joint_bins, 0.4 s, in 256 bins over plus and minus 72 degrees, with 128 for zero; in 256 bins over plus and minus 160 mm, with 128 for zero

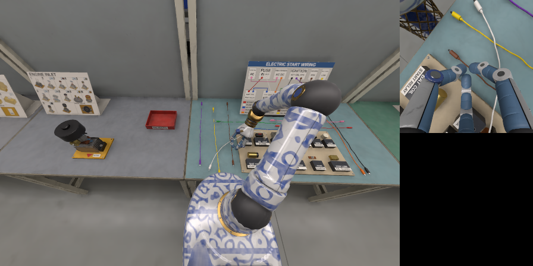R joints 36 42 22 106 -1 64 -21, 389 -58 91, -41 36 -84, 91 18 -37, 8, tips 0 -8 147, 12 7 147, -12 7 147. Torso joints 575. Base. Head 0 55. Camera 12 151 769, 57 0 -82, 0 -100 0

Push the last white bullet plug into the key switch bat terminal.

99 140 120 122 137 143 179 14 128 128 128 128 128 128 128 128 128 128 128 128 128 128 128
